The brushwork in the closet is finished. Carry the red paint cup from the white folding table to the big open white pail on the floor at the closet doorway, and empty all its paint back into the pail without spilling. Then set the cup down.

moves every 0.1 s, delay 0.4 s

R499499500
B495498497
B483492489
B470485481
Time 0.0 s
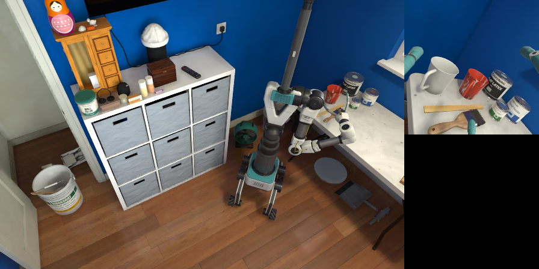C548 R741830625511507599599497489175t500404700i583548700m417548700e667884569

B463481477
B465483478
B476489485
hold
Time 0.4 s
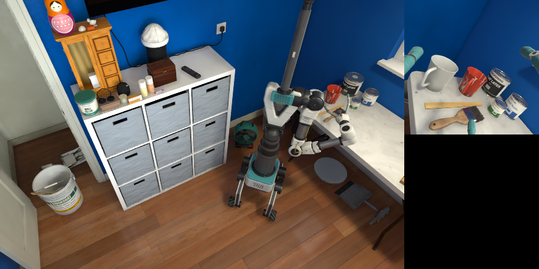C548 R741830619513508599599497487175t500404700i583548700m417548700e667884566

hold
hold
hold
hold
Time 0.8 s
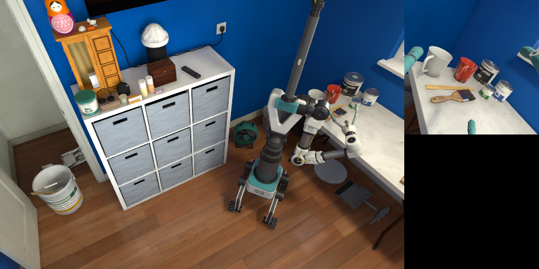C548 R745830597518507598598498482175t500404700i583548700m417548700e667884548

hold
hold
hold
hold
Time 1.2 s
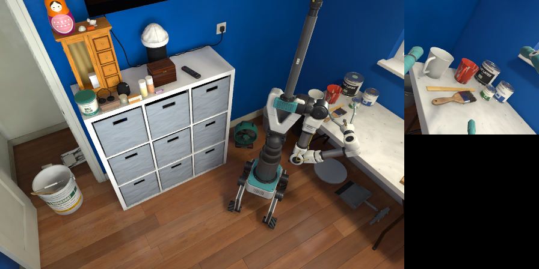C548 R743830599518507598598497482175t500404700i583548700m417548700e666884548

hold
hold
R500498502501499501500
R502497507501498503500
